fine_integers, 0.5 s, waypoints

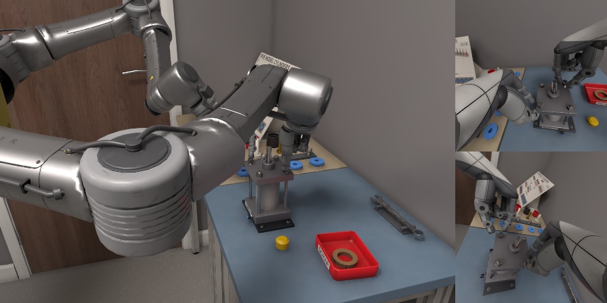R 729 -104 154, -6 12 -99, 49 87 7, 2, tips 16 37 134, 17 63 135, 7 48 70, -11 45 62. L 656 -21 148, 18 -38 -91, -90 -43 0, 8, tips 16 -33 134, 17 -67 135, 7 -47 80, -11 -43 71. Base. Camera 444 -741 500, 21 89 -42, 97 -24 -2
72876,-10398,15442,-7755,-29491,-1496,168,1639,3727,13384,1711,6254,13531,681,4777,7039,-1111,4538,6177,65615,-2146,14849,24184,-15320,5323,771,1567,-3320,13440,1653,-6722,13537,671,-4701,8021,-1081,-4345,7090,0,0,0

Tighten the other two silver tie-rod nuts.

73075,-10586,15476,-7247,-27297,-2848,0,1711,4348,13205,1799,5646,13350,671,4762,7093,-1107,4501,6212,65622,-2119,14842,24182,-15320,5320,759,1564,-3394,13434,1579,-6743,13551,661,-4701,8030,-1080,-4350,7089,11,13,4
